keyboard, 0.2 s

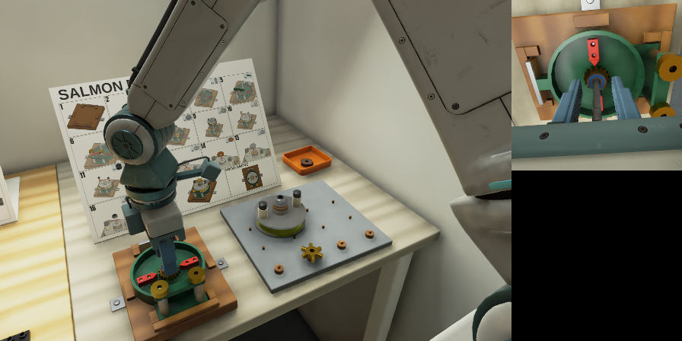R -146 425 413, 1 100 -1, 48 -1 -88, 35. Base. Camera 1268, 0 53 85, 100 1 0

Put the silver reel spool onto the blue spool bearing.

> r30
